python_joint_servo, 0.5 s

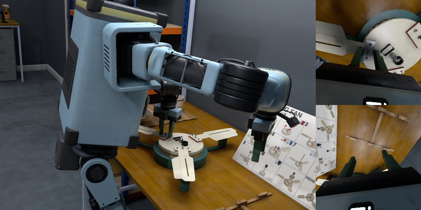R joints 103 73 -107 115 -96 77 -88, 381 -379 205, 0 0 -100, -76 -65 0, 74. L joints 68 22 -97 123 54 -91 -38, 241 48 92, 0 1 -100, 64 -77 0, 33. Torso joints 506. Base. Camera -259 -1112 668, 34 88 -34, 94 -34 6
right.servo_j([1.797, 1.268, -1.859, 2.012, -1.669, 1.342, -1.529])
right.gripper.move(0.074)
left.servo_j([1.190, 0.392, -1.698, 2.145, 0.950, -1.586, -0.664])
left.gripper.move(0.033)
torso.move(0.506)
base.move(0.000, 0.000, 0.000)

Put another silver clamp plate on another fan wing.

right.servo_j([1.797, 1.268, -1.859, 2.013, -1.670, 1.342, -1.527])
left.servo_j([1.228, 0.431, -1.642, 2.219, 1.017, -1.637, -0.618])
left.gripper.move(0.038)
